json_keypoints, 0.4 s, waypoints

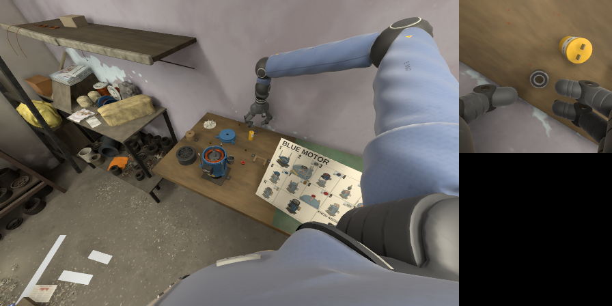R 819 -469 65, 7 -6 -100, 23 97 -4, 44, tips 0 -34 158, 15 33 160, -15 33 160. Base. Head -20 49. Camera 130 -35 712, 61 -22 -76, -34 -94 0
{"arm": {"points": [810.7, -461.9, 184.8, 811.4, -500.7, 66.7, 826.4, -438.0, 63.8], "thumb": [0.0, -34.2, 158.3], "index": [15.2, 32.9, 159.8], "middle": [-15.2, 32.6, 160.0]}, "base": [0.0, 0.0, 0.000], "head": [-0.345, 0.855]}

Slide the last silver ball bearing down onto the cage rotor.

{"arm": {"points": [818.4, -462.5, 124.6, 812.7, -497.4, 5.5, 834.4, -436.4, 4.2], "thumb": [0.0, -34.9, 158.7], "index": [15.2, 33.2, 159.9], "middle": [-15.2, 33.5, 160.1]}, "head": [-0.343, 0.853]}
